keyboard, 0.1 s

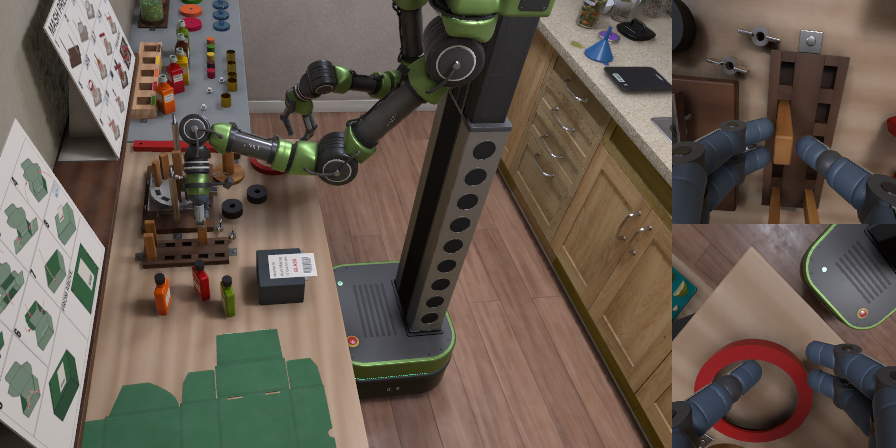R -22 1086 1513, 0 100 0, 86 0 -52, 32, tips 0 -25 145, 12 24 146, -12 24 147. L -247 1066 1088, 0 100 0, 16 0 -99, 17, tips 0 17 145, 12 -16 146, -12 -16 147. Base. Camera 1170, 6 69 72, 100 -9 0

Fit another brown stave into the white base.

R> x1 L> x7 thumb 0 -2 0 index 0 2 0 middle 0 2 0
